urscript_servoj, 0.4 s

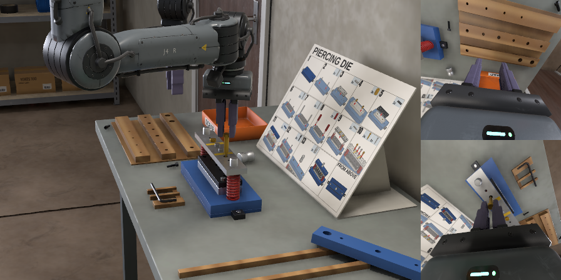R joints -5 0 -24 97 -33 -94 -8, 344 -50 159, 0 0 -100, -91 43 0, 12. L joints 31 57 -69 105 -65 -34 123, 322 301 155, 0 0 -100, 0 100 0, 40. Torso joints 673. Base. Camera -58 -1219 605, 28 89 -35, 96 -29 1
servoj([-0.0788, -0.0068, -0.4212, 1.7014, -0.5737, -1.6441, -0.1397]) # right
rq_move(221) # right
servoj([0.5427, 1.0015, -1.1957, 1.8291, -1.1335, -0.6009, 2.1550]) # left
rq_move(145) # left
set_torso([0.673])
set_base([0.000, 0.000, 0.0000])

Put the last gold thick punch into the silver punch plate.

servoj([-0.0693, 0.0107, -0.4390, 1.6710, -0.5668, -1.6094, -0.1261]) # right
rq_move(254) # right
servoj([0.5424, 1.0018, -1.1955, 1.8292, -1.1326, -0.5999, 2.1544]) # left
